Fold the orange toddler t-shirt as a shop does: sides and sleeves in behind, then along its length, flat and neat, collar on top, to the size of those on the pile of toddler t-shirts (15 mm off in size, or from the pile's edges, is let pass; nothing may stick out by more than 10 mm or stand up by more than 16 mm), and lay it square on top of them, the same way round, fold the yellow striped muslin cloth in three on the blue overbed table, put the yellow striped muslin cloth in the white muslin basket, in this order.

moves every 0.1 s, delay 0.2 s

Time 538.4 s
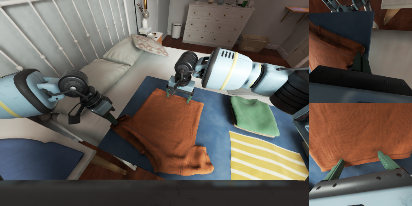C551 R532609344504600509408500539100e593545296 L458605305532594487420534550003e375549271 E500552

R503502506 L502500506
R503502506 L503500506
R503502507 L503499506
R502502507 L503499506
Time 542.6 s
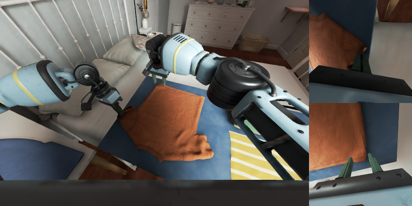C551 R507602368510599511411504545040e546544299 L463604316532594487420534550003e382549278 E500552

hold
hold
R499501500501500499500
R498502500
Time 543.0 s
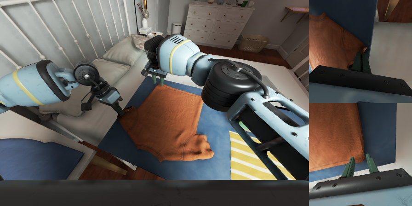C551 R506602368510599511411504545034e545544298 L463604316532594487420534550003e382549278 E500552

R497504500
R497506501501500499500
R498507501
R499507500
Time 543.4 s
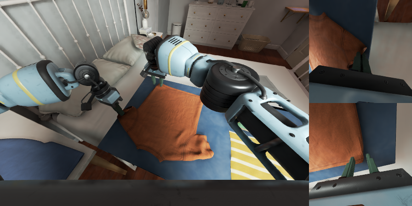C551 R505604368511599513411504545034e543545298 L463604316532594487420534550003e382549278 E500552

R500507500
R500506500
R500504500
hold
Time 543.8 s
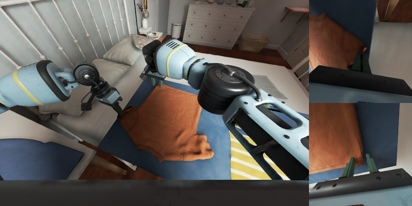C551 R505607368511599513411504545034e542546298 L463604316532594487420534550003e382549278 E500552

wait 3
R500501500
R500502500
R501503500
R500503501
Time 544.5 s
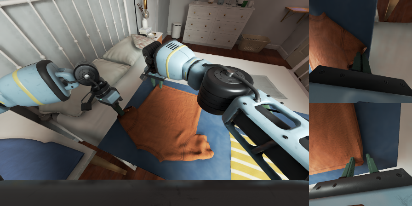C551 R505607368511599513411504545034e542547298 L463604316532594487420534550003e382549278 E500552

R500503501
R500503500
hold
hold
